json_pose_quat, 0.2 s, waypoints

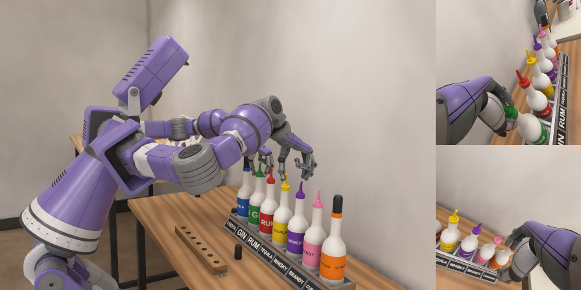R 484 -391 367, 0 0 -100, 99 -17 0, 52, tips 15 13 124, 24 80 126, 6 80 125, -10 40 66. L 584 -46 270, 1 0 -100, -75 66 -1, 25, tips 13 -24 125, 24 -65 126, 5 -65 126, -10 -43 56. Base. Camera -205 -1298 703, 43 88 -22, 90 -43 2
{"right": {"position": [0.484, -0.391, 0.367], "rotation": [0.001, -0.765, -0.644, 0.002], "gripper": 0.052, "thumb": [0.015, 0.013, 0.124], "index": [0.024, 0.080, 0.126], "middle": [0.006, 0.080, 0.125], "ring": [-0.010, 0.040, 0.066]}, "left": {"position": [0.584, -0.046, 0.270], "rotation": [0.001, -0.411, 0.912, -0.003], "gripper": 0.025, "thumb": [0.013, -0.024, 0.125], "index": [0.024, -0.065, 0.126], "middle": [0.005, -0.065, 0.126], "ring": [-0.010, -0.043, 0.056]}, "base": [0.000, 0.000, 0.000]}

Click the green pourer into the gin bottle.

{"right": {"position": [0.485, -0.392, 0.366], "gripper": 0.053, "thumb": [0.015, 0.014, 0.124]}, "left": {"position": [0.584, -0.046, 0.271], "gripper": 0.029, "thumb": [0.013, -0.022, 0.125], "index": [0.024, -0.068, 0.126], "middle": [0.005, -0.067, 0.126], "ring": [-0.010, -0.044, 0.056]}}
